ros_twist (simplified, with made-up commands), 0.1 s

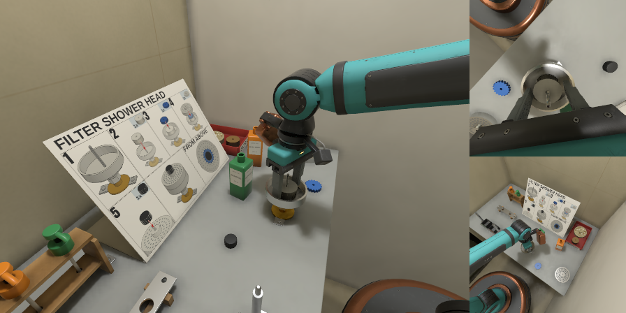R 527 -18 88, 0 1 -100, 38 93 1, 60. Camera 430 411 458, 41 -73 -56, -88 -48 -1

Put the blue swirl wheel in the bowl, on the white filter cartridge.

twist: {linear: {x: 0.003, y: -0.005, z: 0.113}, angular: {x: 0.00, y: 0.00, z: 0.00}}
gripper: {position: 0.060}
